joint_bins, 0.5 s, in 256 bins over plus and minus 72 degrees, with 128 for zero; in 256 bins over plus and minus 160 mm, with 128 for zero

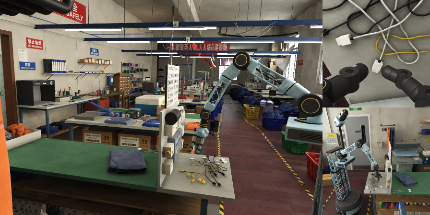R joints 6 54 8 101 -26 20 -67, 755 -8 117, 11 -4 -99, 1 100 -4, 20, tips 0 -25 175, 30 119 162, 0 18 176, -30 120 161. Torso joints 710. Base. Camera 139 1655 702, 50 -85 -15, -86 -51 3

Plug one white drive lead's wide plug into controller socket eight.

124 140 124 114 128 124 132 47 128 127 129 128 128 128 128 132 129 128 128 128 128 128 128 128
